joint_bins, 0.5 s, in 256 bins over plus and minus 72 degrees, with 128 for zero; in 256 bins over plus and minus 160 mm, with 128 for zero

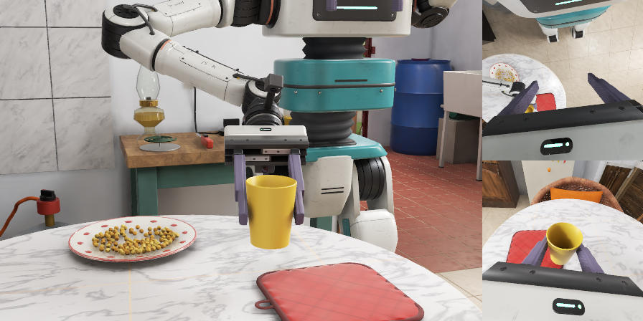R joints 65 62 -97 112 3 -61 -81, 584 -343 114, 82 -20 -53, -24 -97 1, 67. L joints 126 3 -81 91 -54 98 -87, 299 -60 419, 0 0 -100, 0 100 0, 128. Torso joints 375. Camera 1274 -580 348, -94 26 -21, 27 96 0

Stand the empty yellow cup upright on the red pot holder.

126 111 127 99 123 165 118 123 128 128 128 128 128 128 128 255 128
